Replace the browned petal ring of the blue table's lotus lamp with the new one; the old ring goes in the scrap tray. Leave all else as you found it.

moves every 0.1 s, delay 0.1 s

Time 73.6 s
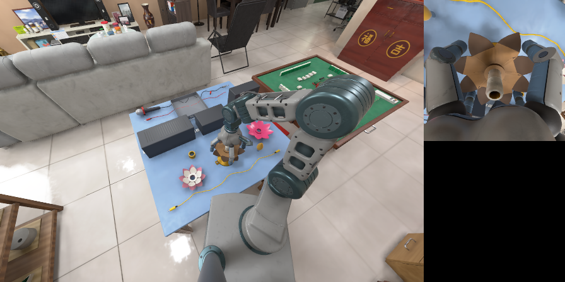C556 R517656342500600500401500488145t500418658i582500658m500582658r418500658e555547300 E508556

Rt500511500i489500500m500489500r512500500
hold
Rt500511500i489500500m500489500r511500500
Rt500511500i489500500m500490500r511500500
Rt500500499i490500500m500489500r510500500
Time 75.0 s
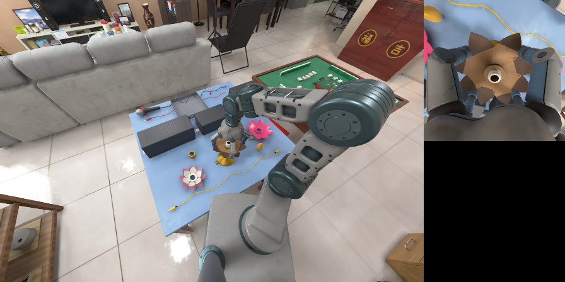C556 R517644342500600501401500488120t500431658i570500658m500570658r431500658e559546295 E508556

R496465506500504500500
R489474518501512501500
R482485530502517501500
R479494537502518502500
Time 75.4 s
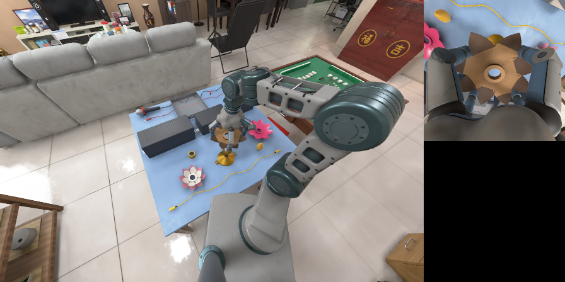C556 R514630347499600502400499499120t500431657i570500658m500570658r431500658e561546292 E508556

R477500539503518502500
R476502540504518502500
R475503541504518503500e477508529
R476504541504519503500
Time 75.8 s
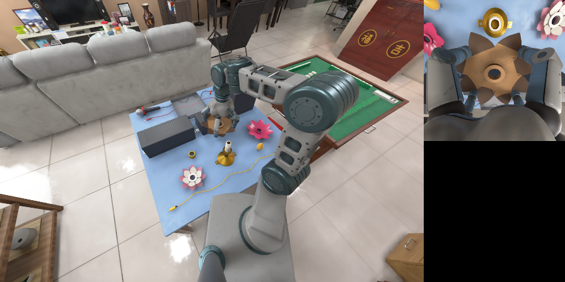C556 R504630364498600506403496526120t500431657i570500658m500570658r431500658e550547303 E508556

R477504541503519503500
R475503541503518504500
R475504541504518504500
R476504541504518504500
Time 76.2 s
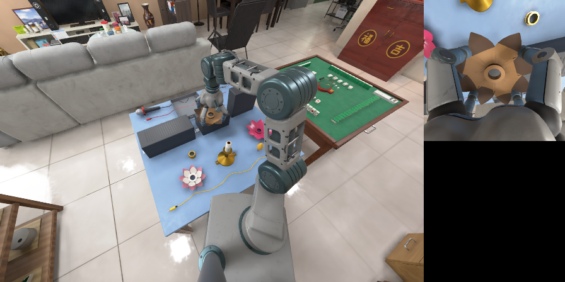C556 R493632381495599510414491551120t500431657i570500658m500570658r431500658e539552316 E508556

R476504541504518504500
R476505541504518505500
R476506540504518505500
R477507540505517506500
